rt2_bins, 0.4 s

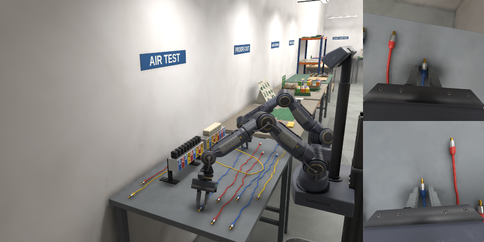R 537 -182 15, 3 -42 -91, -100 -6 0, 24. L 477 622 15, -3 42 -91, 100 8 0, 24. Base. Camera -42 1629 746, 50 -82 -27, -86 -51 -4

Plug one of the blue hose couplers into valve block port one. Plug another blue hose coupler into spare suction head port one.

0 128 128 128 127 128 129 255 128 128 128 128 128 128 254 128 128 128
